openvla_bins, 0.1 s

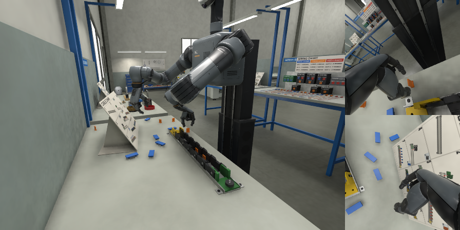R -178 -40 1049, 38 67 64, -52 73 -45, 25, tips 17 17 123, 26 75 125, 6 44 75, -13 41 66. L 98 59 1090, 2 96 26, -85 16 -50, 23, tips 17 -19 123, 26 -73 125, 6 -44 75, -13 -40 67. Base. Camera 410, -3 -96 -27

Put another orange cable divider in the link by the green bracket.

128 128 128 128 128 128 68 128 128 128 128 128 128 128 128 128 128 128 128 129 134 130 128 128 127 49 128 125 128 128 131 128 128 128 128 128 128 128 128 128 128
